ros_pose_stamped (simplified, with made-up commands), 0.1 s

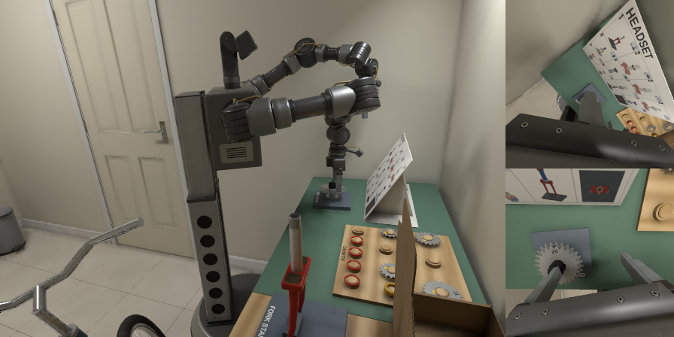R 447 -47 889, 0 0 -100, -19 -98 0, 109. L 631 140 1124, 0 0 -100, 30 -95 0, 0. Base. Camera 79 -1183 1390, 2 94 -33, 100 -5 -8
right_pose: {position: {x: 0.4474, y: -0.0475, z: 0.8892}, orientation: {x: -0.996, y: 0.093, z: 0.001, w: 0.001}}
right_gripper: {position: 0.1094}
left_pose: {position: {x: 0.6306, y: 0.1395, z: 1.1236}, orientation: {x: 0.988, y: 0.152, z: 0.002, w: 0.002}}
left_gripper: {position: 0.0000}
base: {forward: 0.0000, left: 0.0000, turn_left: 0.000}

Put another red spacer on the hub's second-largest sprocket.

right_pose: {position: {x: 0.4440, y: -0.1061, z: 0.8861}, orientation: {x: -0.993, y: 0.114, z: 0.000, w: 0.001}}
left_pose: {position: {x: 0.6308, y: 0.1398, z: 1.1239}, orientation: {x: 0.988, y: 0.152, z: 0.002, w: 0.002}}
